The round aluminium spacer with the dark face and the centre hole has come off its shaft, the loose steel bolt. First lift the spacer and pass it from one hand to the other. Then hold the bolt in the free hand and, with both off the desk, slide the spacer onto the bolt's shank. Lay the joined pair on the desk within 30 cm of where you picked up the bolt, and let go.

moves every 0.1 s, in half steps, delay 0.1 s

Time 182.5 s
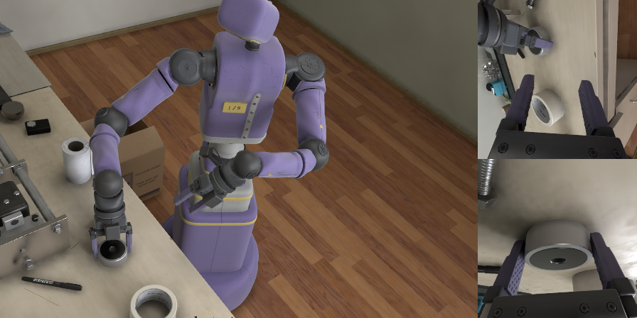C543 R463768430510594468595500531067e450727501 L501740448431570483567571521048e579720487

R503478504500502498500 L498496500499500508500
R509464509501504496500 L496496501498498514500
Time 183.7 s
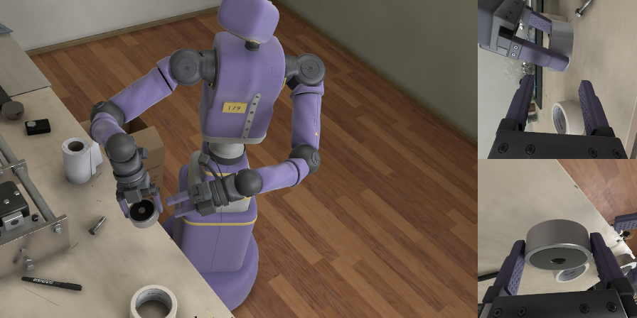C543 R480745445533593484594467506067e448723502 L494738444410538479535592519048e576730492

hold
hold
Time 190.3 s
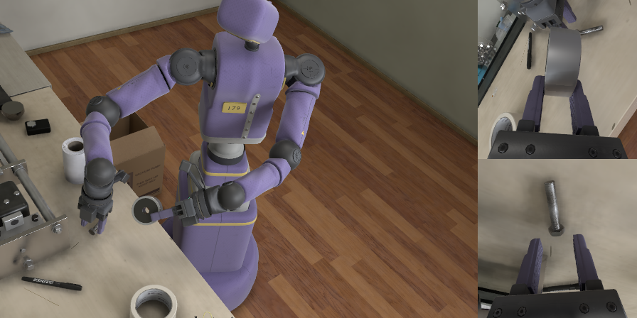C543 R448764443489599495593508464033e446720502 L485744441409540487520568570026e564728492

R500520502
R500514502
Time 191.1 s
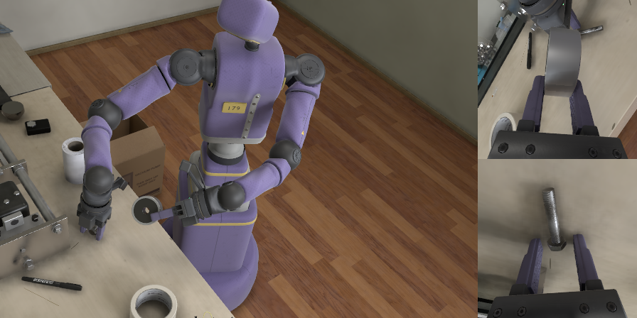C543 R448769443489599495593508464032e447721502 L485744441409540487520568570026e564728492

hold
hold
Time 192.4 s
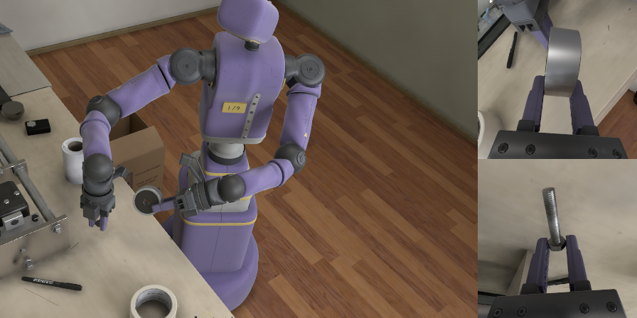C543 R452759442499600492595499470018e446718501 L484744449409540490513552585026e568732494

R550466494495482470500 L498498543533492505500
R555466500495480470500 L500498542533492505500
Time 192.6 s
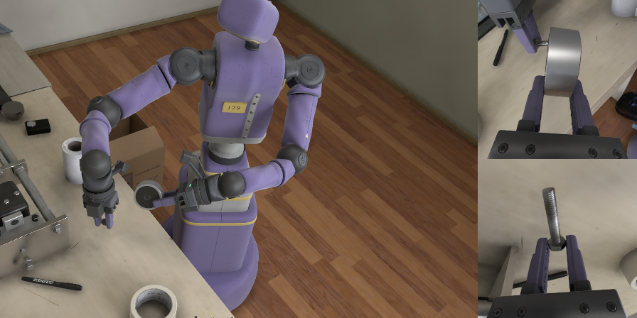C543 R457755440510599491597488477018e447718500 L484744454408538492509541591026e570734495

R562464507496480472500e507498491 L500498540531492505500
R566464510494480473500 L501498534529492506500
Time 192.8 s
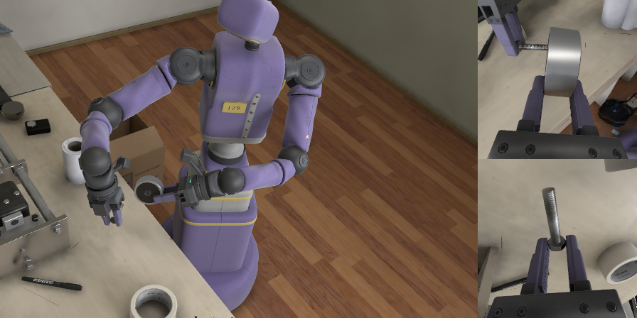C543 R464751440525597491596474486018e447718499 L484744459407537495505525597026e571736497

R563468513496482472500 L501498522523494505500
R556472512496484476500 L502500510517496504500
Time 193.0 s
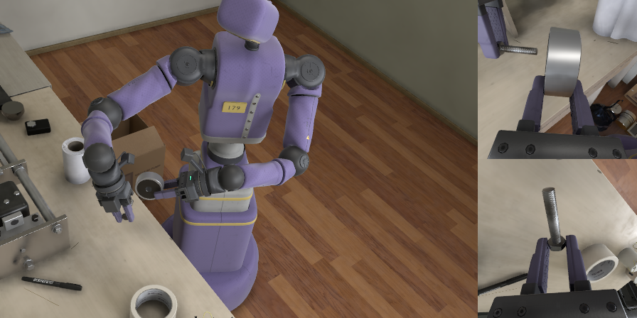C543 R471747440535593491593464494018e448718499 L484745463407536496501514599026e572738499

R542478510498488484500 L502500500510498502500
R528486508498492488500 L503500493
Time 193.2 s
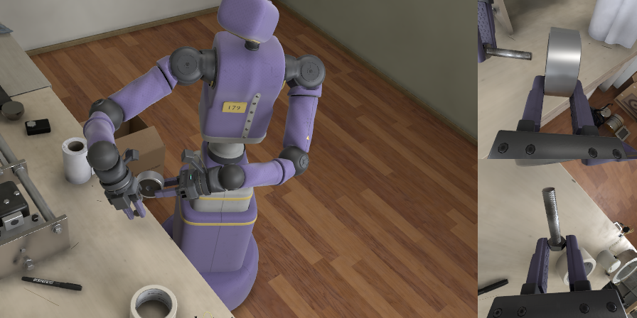C543 R476745441542590492591458499018e448719498 L484745464407536497500509600026e572739499

R515492506
hold
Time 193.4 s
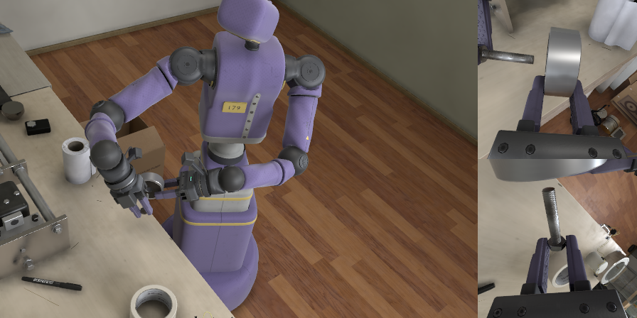C543 R480742442548587493588452504018e449719498 L484745463407535498499505600026e572739499

hold
hold
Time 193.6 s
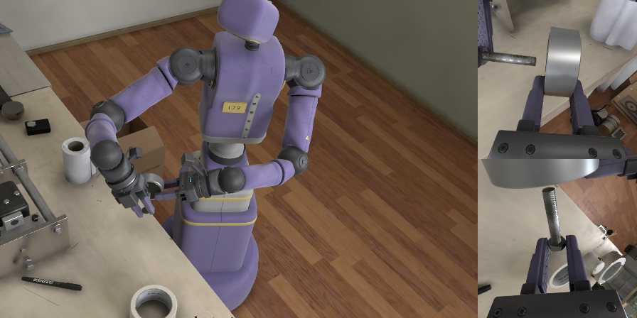C543 R481742442549587494587451504018e449719498 L484745463407535497499505600026e572739499

hold
L502498502
L502498500
L503496495
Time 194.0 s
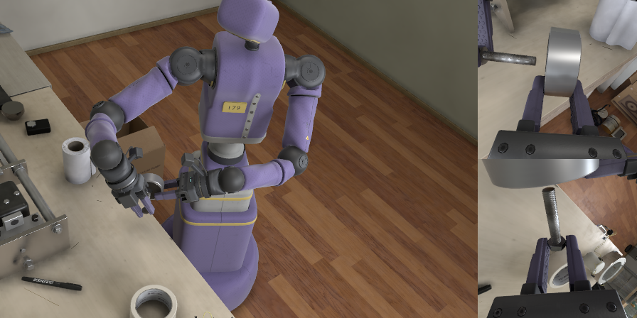C543 R481742442549587493587451504018e449719498 L484746462407535497499505600026e572739499

L503496493
L503496493
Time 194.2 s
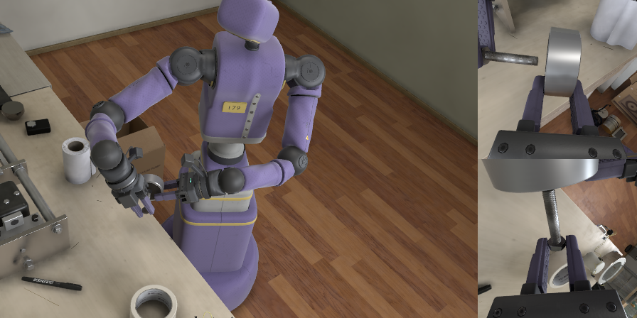C543 R481742442549587493587451504018e449719498 L484745462407535497499505600026e571738499

L503496493
L503496493500502502500
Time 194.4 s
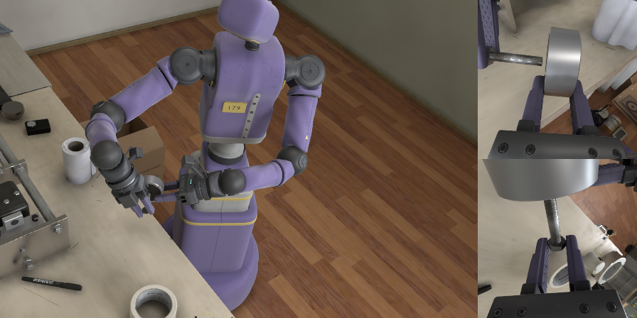C543 R481742442549587493587451504018e449719498 L484745461407535497499505600026e571738498

L501496494
L501498494500500500500
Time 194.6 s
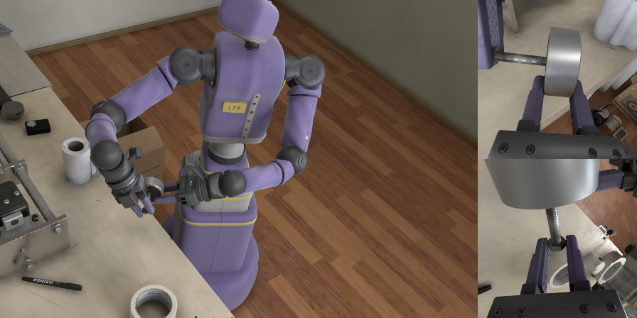C543 R481742442549587493587451504018e449719498 L484745459406535498500505600026e570737498

L503496493
L503496493
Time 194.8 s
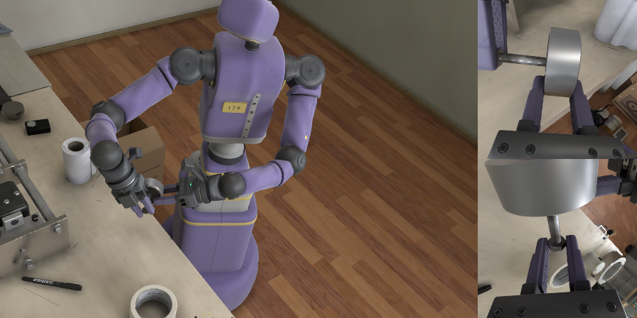C543 R481742442549587493587451504018e449719498 L484745458406535498500505600026e569737497

L503496491
L503496491
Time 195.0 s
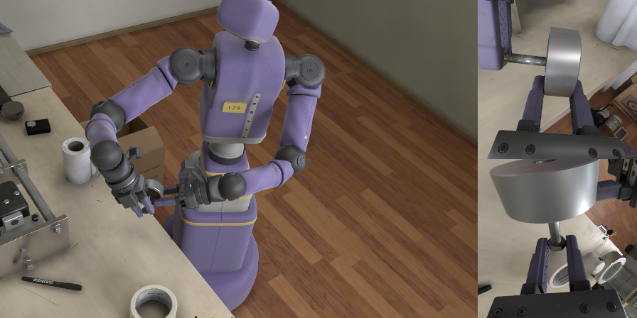C543 R481742442549587493587451504018e449719498 L484745457406535498500505600026e569736497

L501496494
L501496496
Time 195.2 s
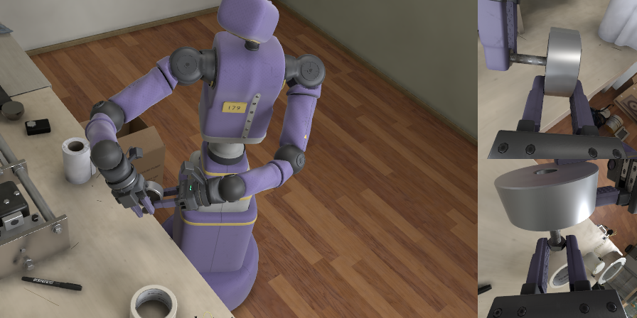C543 R481742442549587493587451504018e449719498 L484745456406535498500505600026e568735496

L503496493
L503496493
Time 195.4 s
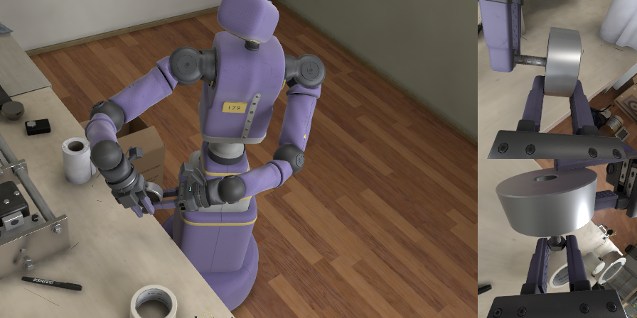C543 R481742442549587493587451504018e449719498 L484745455406535498500505600026e568735496

L503496493
L503494493
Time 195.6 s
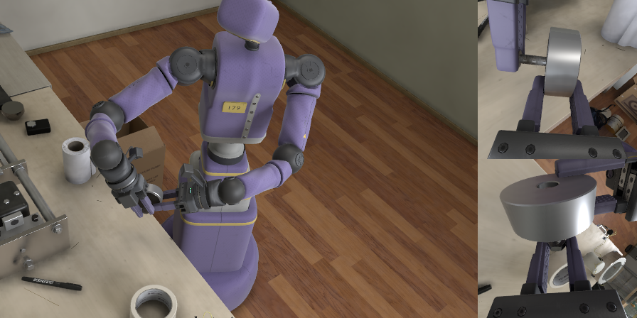C543 R481742442549587493587451504018e449719498 L484745454406535498500505600026e567734496

L503496493
L501496494
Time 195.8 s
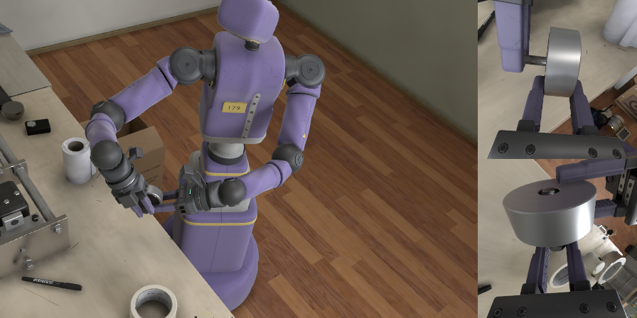C543 R481742442549587493587451504018e449719498 L484745452406535498500505600026e566733495

L501496494
L503494493
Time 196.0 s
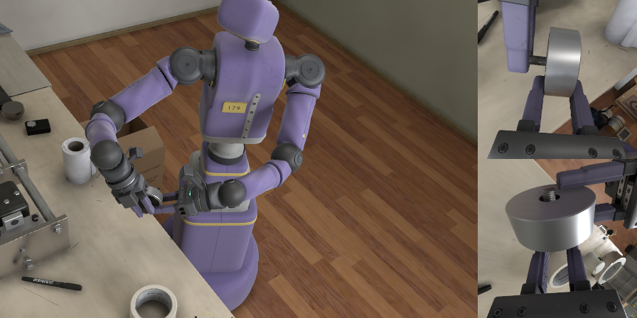C543 R481742442549587493587451504018e449719498 L484745451406535498500505600026e566733495

L503494493
L503496495
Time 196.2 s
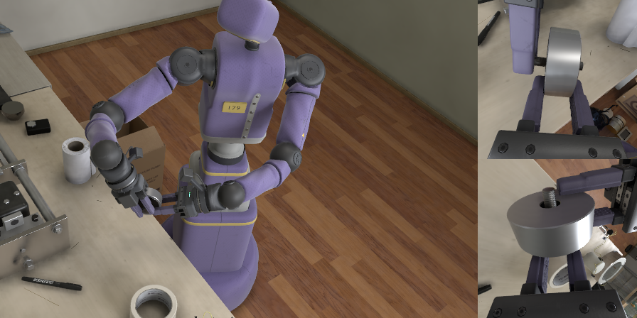C543 R481742442549587493587451504018e449719498 L484745450406535498500505600026e565732494

L504496497
L502494500
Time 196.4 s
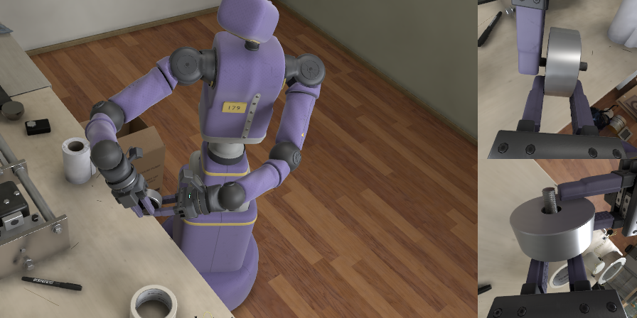C543 R481742442549587493587451504018e449719498 L484745449406535498500505600026e564731494

L502496502
hold
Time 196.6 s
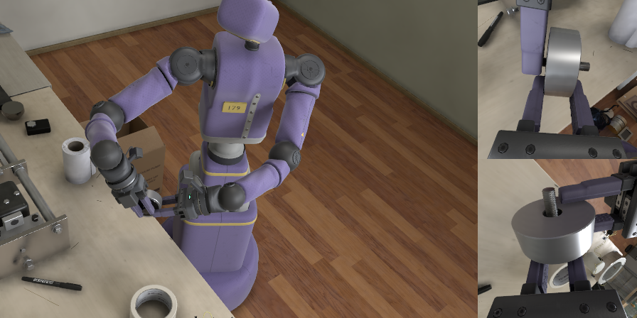C543 R481742442549587493587451504018e449719498 L484745448406535498500505600026e564731494

L503496504
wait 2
R503498504500500500514
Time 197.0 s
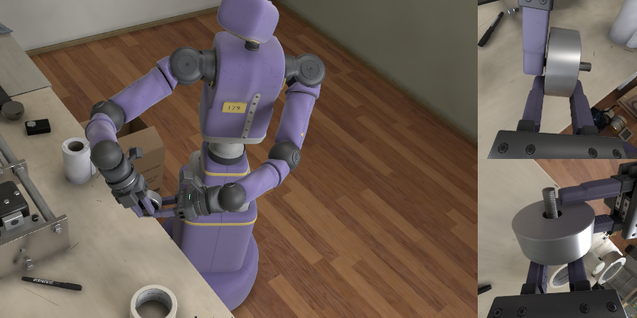C543 R481742442549587493587451504018e449719498 L484745448406535498500505600026e564731494

hold
hold
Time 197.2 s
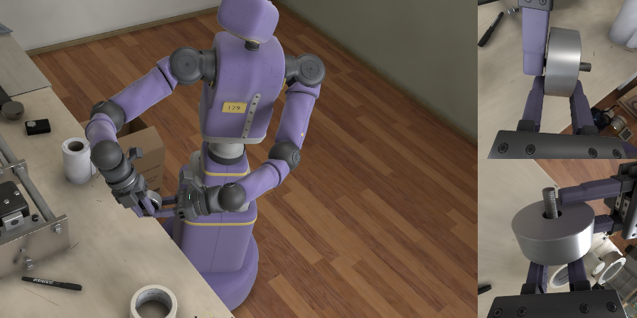C543 R481742442549587494587451504019e449719498 L484745448406535498500505600026e564730494

R501498504
hold
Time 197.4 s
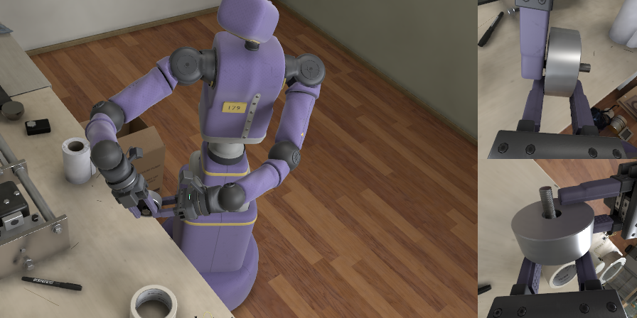C543 R481742442549587494587451504032e449719498 L484745448406535498500505600026e564731494

hold
R501494504
R494486503
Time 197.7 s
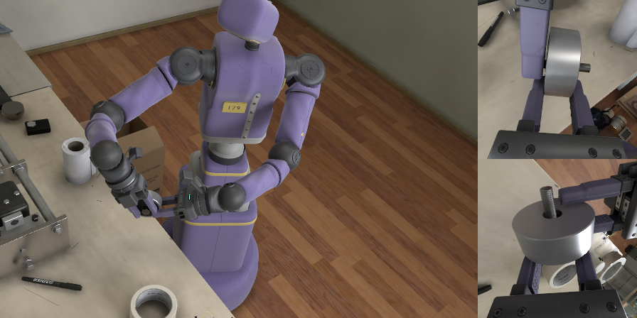C543 R481742442549587494587451504032e449719498 L484745448406535498500505600026e564730494

R486472502 L503498504
R478456501e496472488 L502500502500496500500
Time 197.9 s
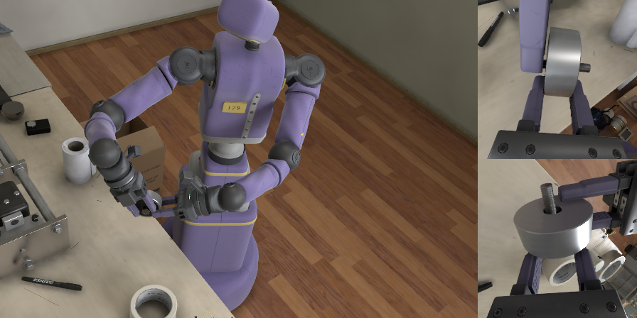C543 R480740442549587494587451504032e449719498 L484745448406535498500505600026e564730494

R475448498e496462486 L502508498500492500500
R475450498e498462486 L501520494500486498500
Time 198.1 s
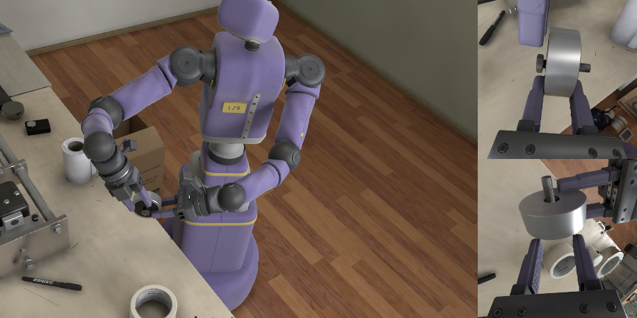C543 R477736442549587494587451504032e448716497 L484745448407536497499505600026e564731494

R482462499500500500536e500470488 L498530488500478498500
R492478501e503482491 L499540482499470496500
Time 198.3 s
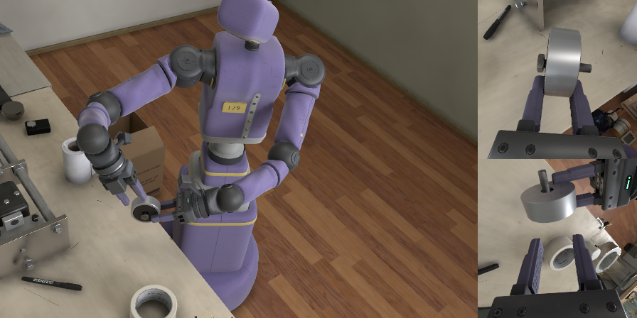C543 R474730441549587494587451504032e447711496 L483749446408537490491505600026e564732494

R498490502 L499542482501470496500
L500540486501474496500
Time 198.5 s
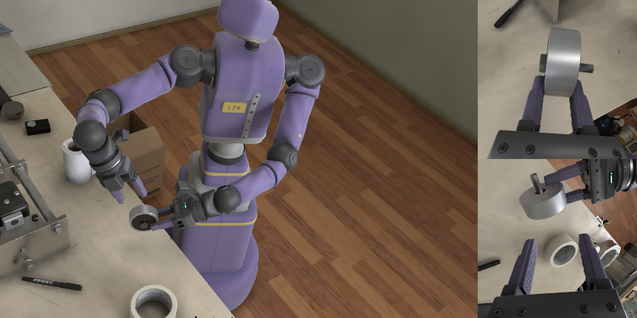C543 R473728441549587494587451504044e447709496 L483752444409538482483505598026e563734496

R503498504 L500536490502480498500
L501528494504486499500
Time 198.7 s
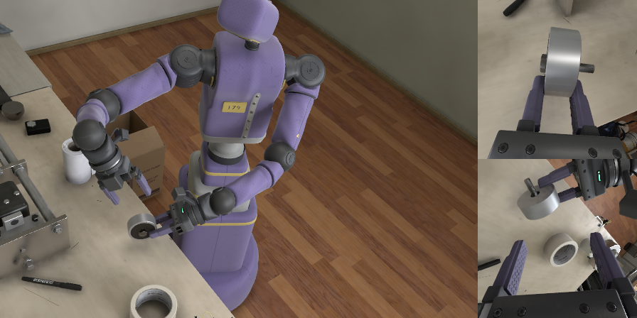C543 R473728440549587494587451504068e447709495 L483759442413540472471505596026e562735497

L502522500504492501500
L505516503504498501500
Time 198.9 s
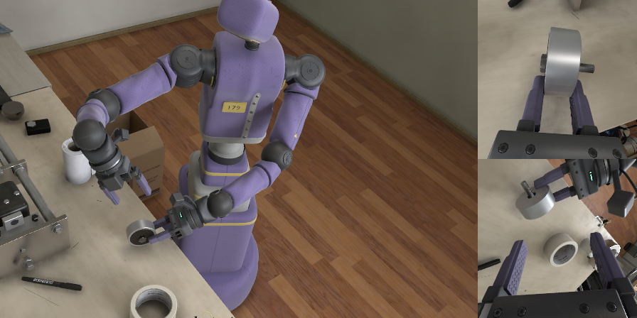C543 R473728440549587494587451504068e447709495 L482761441414541469468503595026e560735498

L503510508504500501500
L503504506
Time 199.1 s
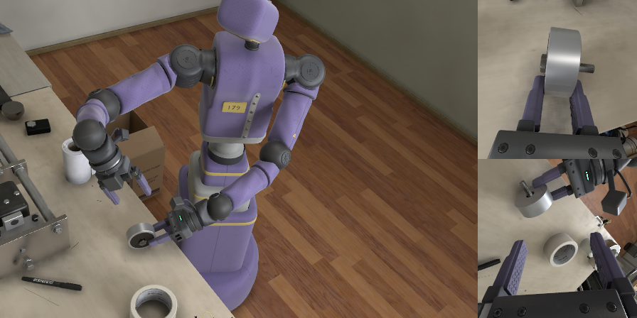C543 R473728440549587494587451504068e447709495 L482764440414541469467501594026e559735499

hold
L505498505
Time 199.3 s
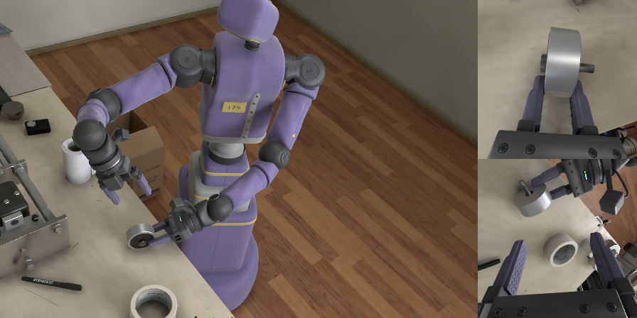C543 R473728441549587494587451504068e447709495 L482765441414540470467500594026e558735499

L505498505500500500500
hold
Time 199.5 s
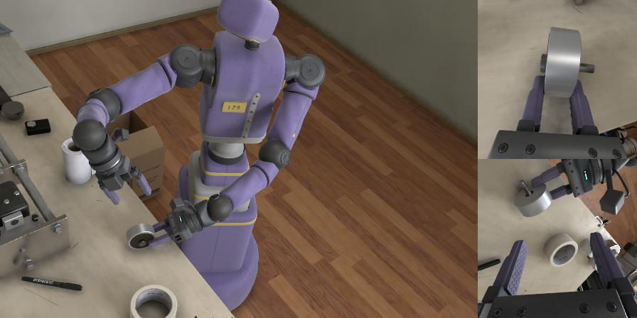C543 R473728440549587494587451504068e447709495 L482765441414540469467500594026e558735499

hold
L503496506500500500500
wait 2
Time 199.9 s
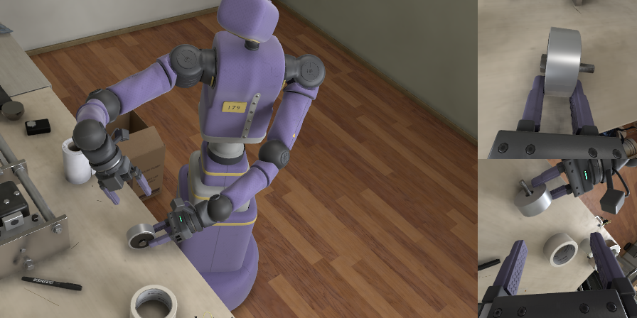C543 R473728440549587494587451504068e447709495 L482765441414540469467500594026e558736499

hold
L503496506500500500513
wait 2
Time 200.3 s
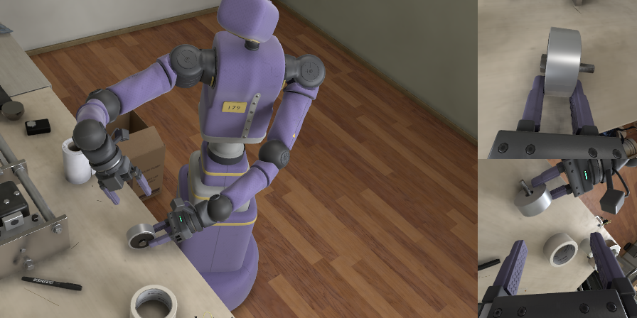C543 R473728440549587494587451504068e447709495 L482765441414540470467500594026e558736499

hold
L505494505
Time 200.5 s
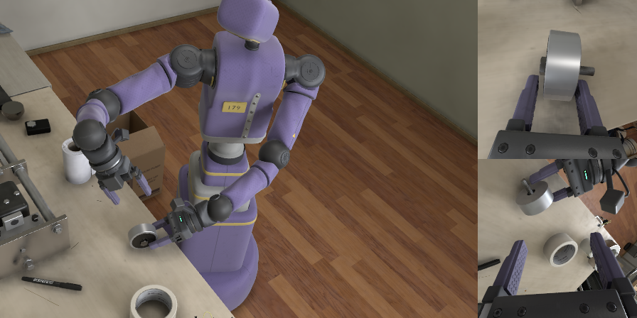C543 R473728440549587494587451504068e447709495 L482765441414540470467500594039e558736499

L513494506500500498500
L524488511
